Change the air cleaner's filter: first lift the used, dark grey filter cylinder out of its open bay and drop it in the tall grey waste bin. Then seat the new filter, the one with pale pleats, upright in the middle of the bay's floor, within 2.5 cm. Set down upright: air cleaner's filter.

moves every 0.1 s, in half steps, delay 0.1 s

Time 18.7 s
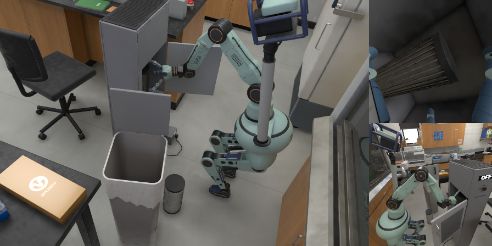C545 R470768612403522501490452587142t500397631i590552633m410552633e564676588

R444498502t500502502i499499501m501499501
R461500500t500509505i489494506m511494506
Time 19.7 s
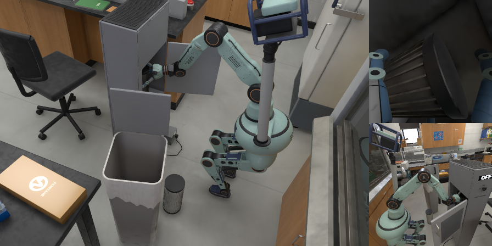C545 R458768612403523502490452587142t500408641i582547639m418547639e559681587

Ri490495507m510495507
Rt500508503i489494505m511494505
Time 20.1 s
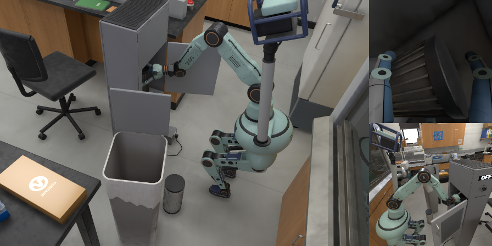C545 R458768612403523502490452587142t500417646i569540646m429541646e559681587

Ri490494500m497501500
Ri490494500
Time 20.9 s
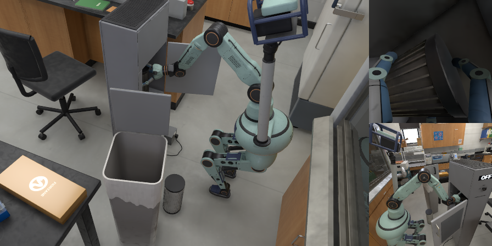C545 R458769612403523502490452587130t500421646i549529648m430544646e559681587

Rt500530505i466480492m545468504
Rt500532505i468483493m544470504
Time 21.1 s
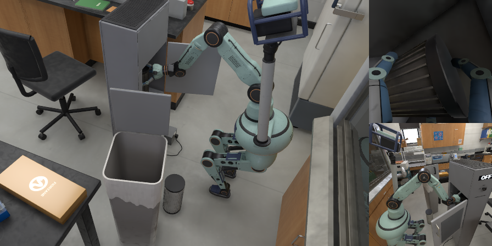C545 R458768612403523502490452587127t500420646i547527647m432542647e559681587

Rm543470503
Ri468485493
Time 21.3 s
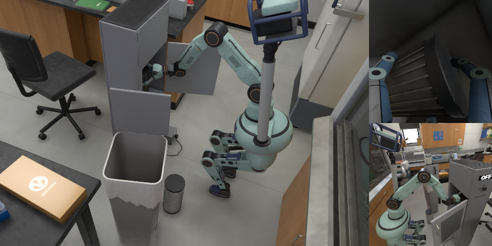C545 R458768612403523502490452587126t500420646i547526647m432542647e559681587

Rm542470503
hold
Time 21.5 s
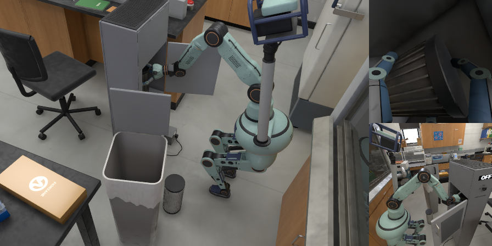C545 R458768612403523502490452587126t500420646i546527647m432542647e559681587

Ri468486493m540470504
R504494500
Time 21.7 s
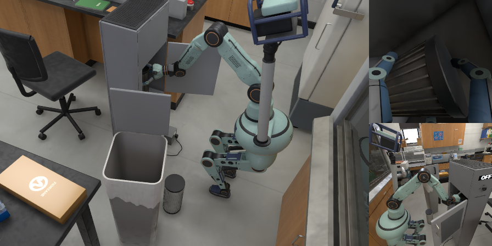C545 R458768612403523502490452587126t500420646i546527647m432542647e559681587

R513484499
R535478496
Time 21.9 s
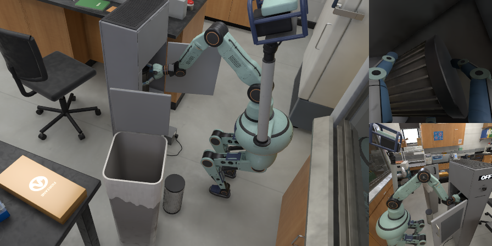C545 R459768612403523502490452587126t500420646i545527647m431541647e559680587

R561478493t499531505i472486494m541469504
R580484491t499531505i476489495
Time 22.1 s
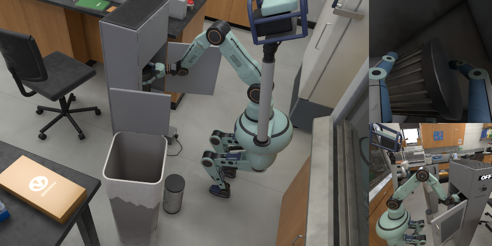C545 R464766611403523502490452587123t500420646i541526647m431541647e562678587

R590488488
R596494482501502502500t499531505m540469504
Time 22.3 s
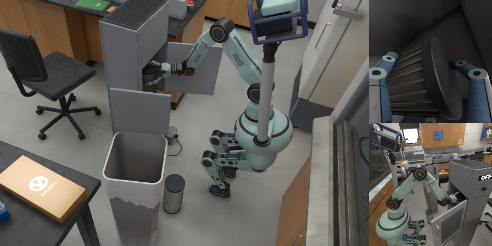C545 R473764610403523502490452587123t500420646i540526647m431541647e565673586

R603496475501506502500t498531505
R600498470500506504500t498531505
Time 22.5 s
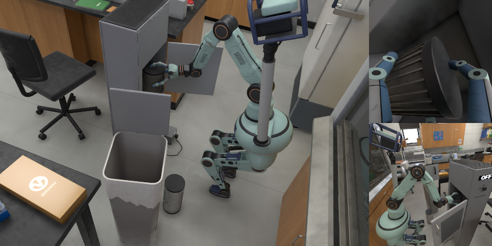C545 R484764608403522503492451587123t500420646i540526647m430540647e569670586

R591500471500506504500t498531505
R574502476499506503500t498531505i478489496m540469504
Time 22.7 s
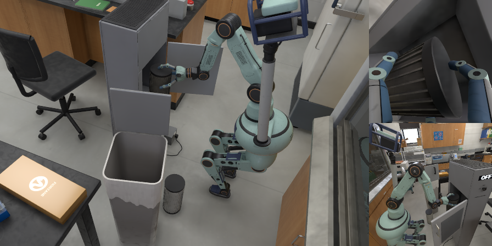C545 R495764604402521506495451587123t500420646i540526647m430540647e572667585

R554500481501504502500t498531505i479489496
R533498490501502502500t498531505
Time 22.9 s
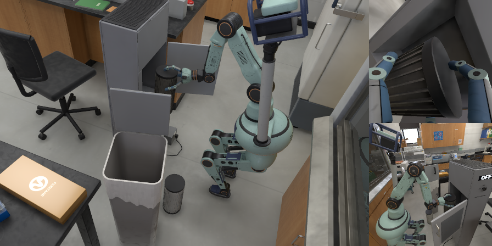C545 R502764602402521508497451587123t500420646i540526647m430540647e573666585

R514498497t498531505i480489496m540468504
R504500500t497531505i480490496
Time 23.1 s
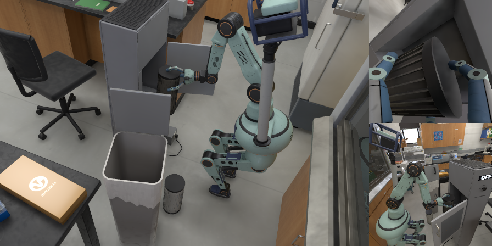C545 R505764601402520509497451587123t500420646i540526647m430540647e574665585

R502500499t497530505
Rt497530505i481490497
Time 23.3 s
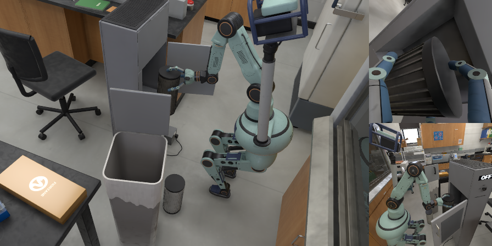C545 R505764601402520508497451587123t500420646i540526647m430540647e574665585

Rt497530505i482490497
Rt497530505
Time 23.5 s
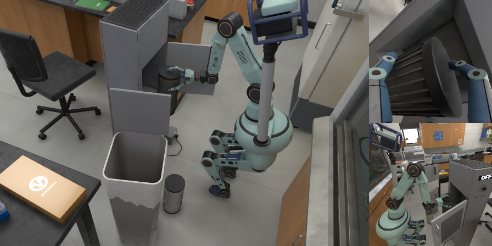C545 R505764601402520508497451587123t500420646i540526648m430540647e574665585

R496488493500502500500t497530505i483490497
R489474481501502497500t497530505i483491497
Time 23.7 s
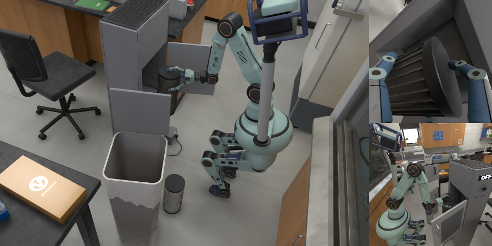C545 R505764601402520509498451587123t500420646i540526648m430540647e574665585

R481448458503504494500t496530505
R472418435504506491500t496530505m540467503
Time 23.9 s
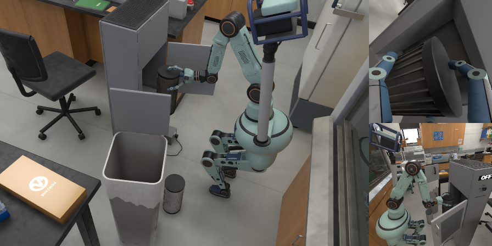C545 R504760598403522510498450587123t500420646i540526648m430540647e576663582

R472396419505508493500t496530505i484491497
R477388416504508495500t496530505
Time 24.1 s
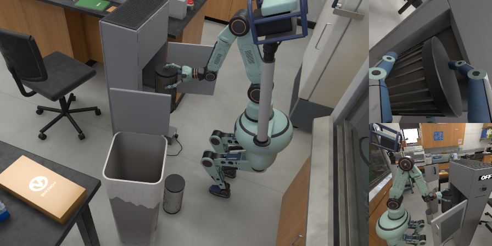C545 R500750590404525513498449586123t500420646i540526648m430540647e584655572

R479382415502506499500t496530504
R483380413t496530504
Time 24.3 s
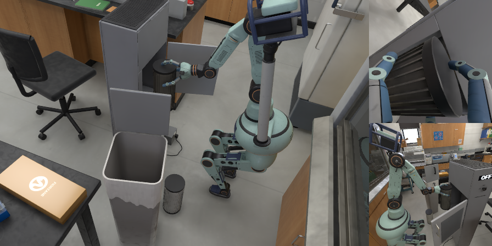C545 R498738581405526517500447585123t500420646i540526648m430540647e597648564

R485384418498500504500t496530505m540466503
R484382424496500505500t496530505i484492497m539466503
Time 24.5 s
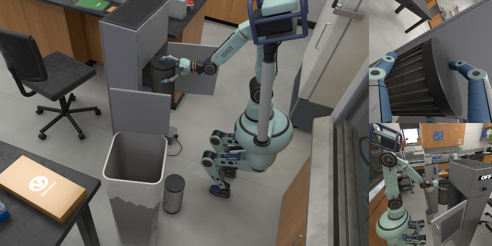C545 R496725571405526517501447585123t500420646i540526648m430540647e610644561

R483384429496498505500t496530505
R481386435496496505500t496530505
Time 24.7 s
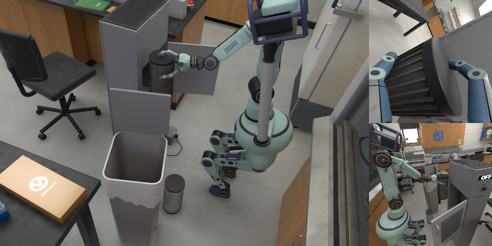C545 R494712563405525517502449586123t500420646i540526648m430540647e619643561

R479388439498496504500t496530505i485492497
R477392444498496504500t496530505i485492498m539466503
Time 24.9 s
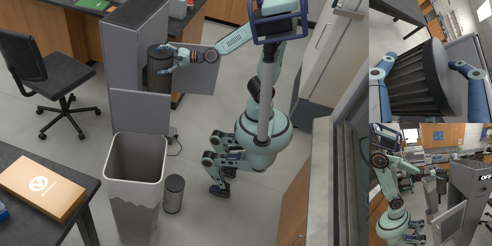C545 R491700556404523516502450587123t500420646i540526648m430540647e625643564

R475392445498496504500t496530505
R477394448499494503500t496530505m539465503
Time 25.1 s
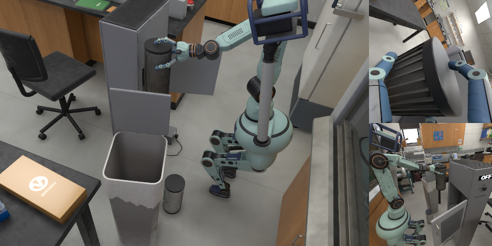C545 R489688550404523514501451587123t500420646i540526648m430540647e626643566

R475392448501494502500t496530505i486492498
R473392449504492502500t496530505
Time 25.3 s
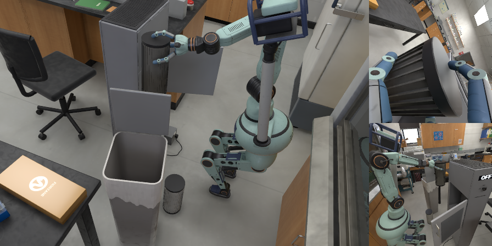C545 R486676544403522512500451587123t500419646i540526648m430539647e626643567

R472392447504490502500t496530505
R471384445504490502500t496530505
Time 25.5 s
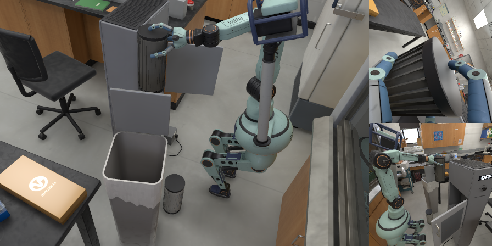C545 R483665538403522510497450586123t500419646i540526648m430539647e623644568

R471384441505488501500t496530505
R468378436506486503500t496530505m539465503
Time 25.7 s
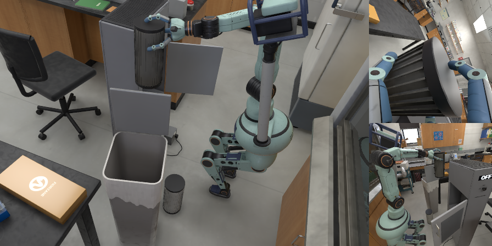C545 R479652531403522507494449586123t500419646i540526648m430539647e619644567

R469382430506484503500t496530505
R470384423506482506500t496530505i487493498m539464503
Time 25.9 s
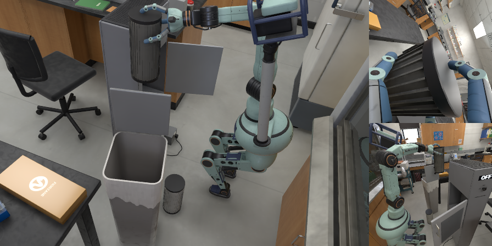C545 R475639524402521502490447584123t500419646i540526648m430539647e613644564

R470392411501482509500t496530505
R473404400496480509500t496530505
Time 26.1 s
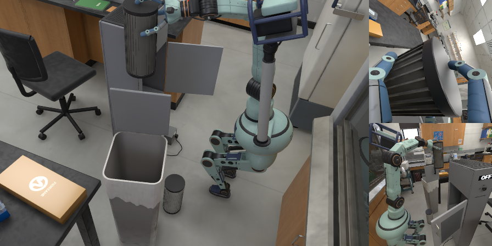C545 R472626514402520495485445582123t500419646i540526648m430539647e605645559

R478422386492480509500t497530505
R486438374487480510500t497530505
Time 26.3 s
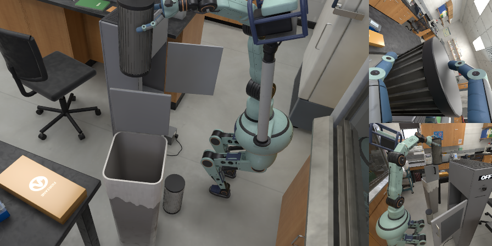C545 R469617502402518488480447582123t500419646i540526648m430539647e597647552

R491466367484482509500t497530505
R493494363483486507500t497530505
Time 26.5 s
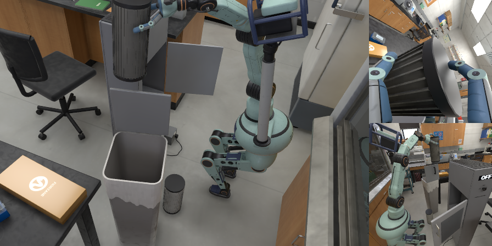C545 R468612488403515480475450583123t500419646i540526648m430539647e589651543

R493530368488490502500t497530505m538464503
R493562379495494499500t497530505i488493498m538463503
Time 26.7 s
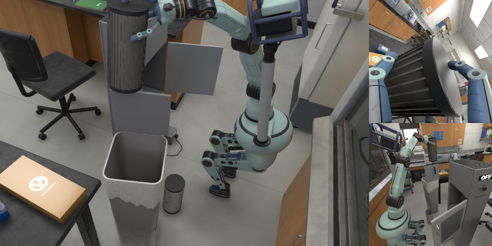C545 R467613472404513475472455585123t500419646i539526648m430539647e583656532

R494586397500500496500t497530505
R494606413503504494500t497530505
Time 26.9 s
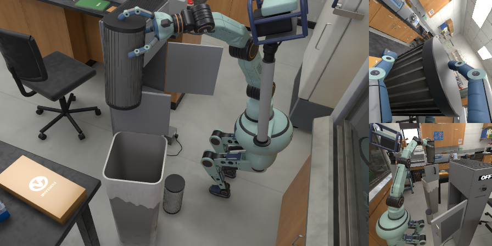C545 R466621459405514473470457585123t500419646i539526648m429539647e581660525

R496620429508504493500t497530505
R500626444512506493500t497530505
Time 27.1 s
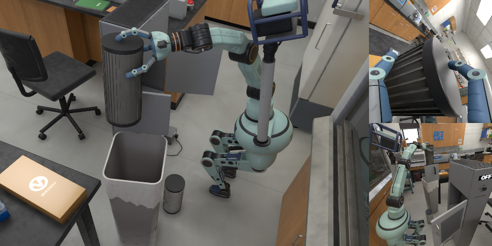C545 R465634450405517475470456585123t500419646i539526648m429539647e580662521

R504632459512508493500t497530505
R506636467509510492500t497530505
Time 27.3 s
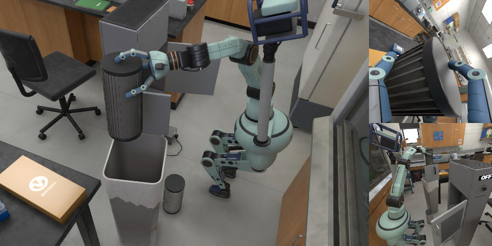C545 R465649444404521479471452583123t500419646i539525648m429539647e580662520

R509638476509512492500t496530505
R513640486509512495500t496530505
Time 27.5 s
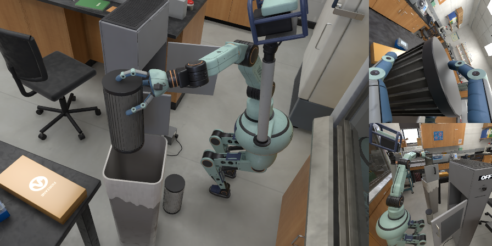C545 R466665441404524484473450583123t500419646i539525648m429539647e580663518

R516638496507512496500t496530505
R517640502505514497500t496530505
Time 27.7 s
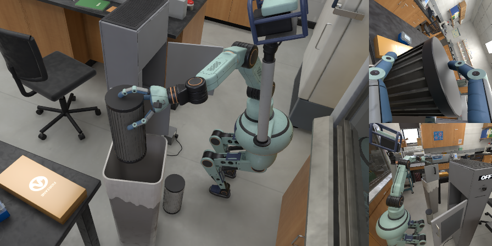C545 R467681440404526489476448582123t500419645i539525648m429539647e580664517

R518636508502516499500t496531505
R519630512501514502500t496531505i489493498
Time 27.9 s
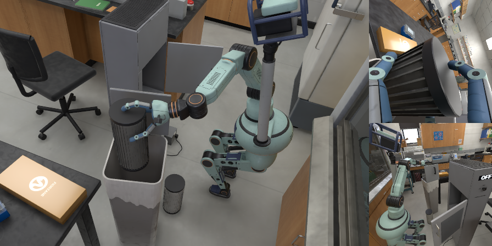C545 R469696441404527494481447582123t500419645i539525648m429539647e579665515

R515608514501512502500t496531505
R511580512498510501500t496531505
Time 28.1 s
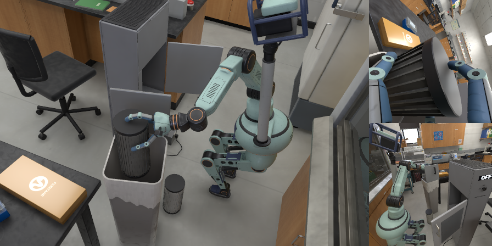C545 R471710442403526499485446583123t500419645i539525648m429538647e577668513

R509550508498506501500t496531506m539464503
R505522504t496531506
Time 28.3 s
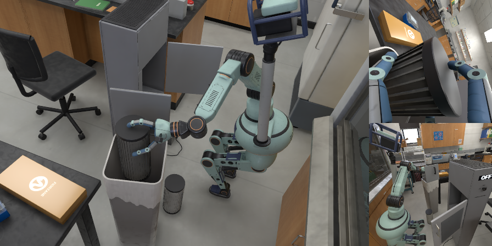C545 R472718443403525502488447584123t500419645i539525648m429538647e576670510

Rt496531506
R502500499502502499500t496531506
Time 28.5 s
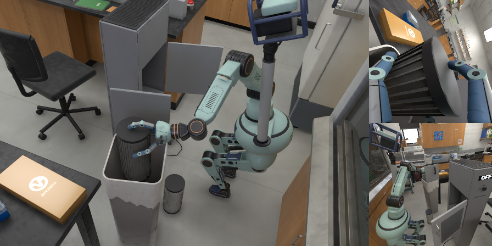C545 R472720444403525502489447584123t500419646i539525648m429538647e576671510

R502498499t496531506
Rt496531506
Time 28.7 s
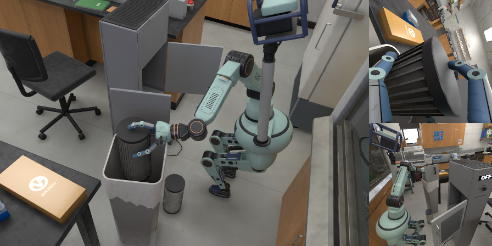C545 R472720444403525503489447584123t500419646i539525648m429538647e576671510

Rt496531506
Rt496531506
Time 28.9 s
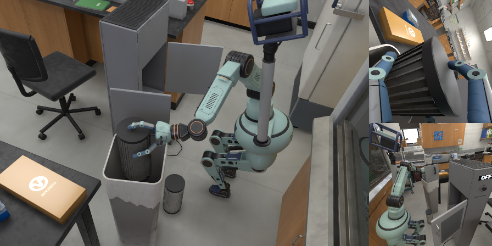C545 R472720444403525503489447584123t500419646i539525648m429538647e576671509

Rt498522505i492495499m529476505
Rt499506502i498499500m508493503
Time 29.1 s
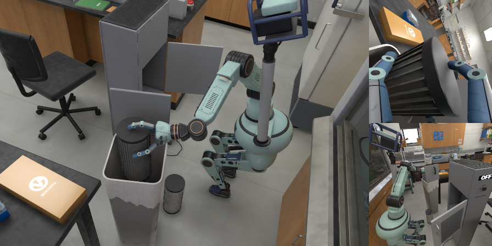C545 R472720444403525503489447584123t500419646i539525648m429538647e576671509

Rt500499500i501501500m499501500
Rt500497500i503502500m497501499
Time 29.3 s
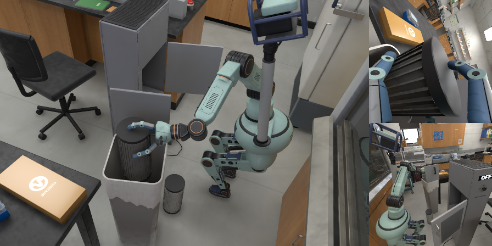C545 R472720444403525503489447584125t500417645i540525648m428539646e576671509

R501500502t500496500i506504500m496502498
Rt500488494i527514499m486509489
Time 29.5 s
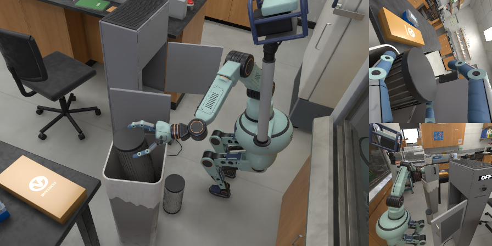C545 R472720444403525503489447584128t500416645i541526648m427539646e576671509

Rt500481487i543523489m478515483
Rt500477482i545524481
